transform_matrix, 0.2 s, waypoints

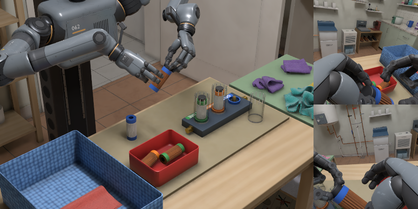R 509 -1 1095, 10 70 -71, 99 -14 0, 54, tips 17 12 123, 27 82 125, 6 83 125, -13 40 67. L 518 72 1106, -10 -70 -71, -99 15 0, 19, tips 16 -29 123, 25 -64 125, 6 -65 125, -14 -43 56. Base. Camera 1738 -1019 1990, -64 54 -54, 65 76 -1
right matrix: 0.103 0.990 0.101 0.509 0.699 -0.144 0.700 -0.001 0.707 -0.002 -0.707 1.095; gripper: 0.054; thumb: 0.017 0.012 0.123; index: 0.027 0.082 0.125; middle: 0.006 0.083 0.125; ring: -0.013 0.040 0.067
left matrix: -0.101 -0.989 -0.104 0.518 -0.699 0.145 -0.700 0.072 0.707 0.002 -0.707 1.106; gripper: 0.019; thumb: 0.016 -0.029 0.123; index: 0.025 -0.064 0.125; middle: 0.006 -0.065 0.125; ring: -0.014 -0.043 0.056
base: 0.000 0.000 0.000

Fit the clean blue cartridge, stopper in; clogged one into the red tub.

right matrix: 0.100 0.990 0.104 0.510 0.692 -0.144 0.707 0.018 0.715 0.001 -0.699 1.075; gripper: 0.045; thumb: 0.017 0.021 0.123; index: 0.027 0.078 0.125; middle: 0.006 0.079 0.124; ring: -0.013 0.040 0.066
left matrix: -0.101 -0.989 -0.104 0.518 -0.699 0.145 -0.701 0.073 0.708 0.002 -0.706 1.106; gripper: 0.004; thumb: 0.024 -0.071 0.102; index: 0.023 -0.040 0.115; middle: 0.006 -0.043 0.113; ring: -0.013 -0.042 0.056
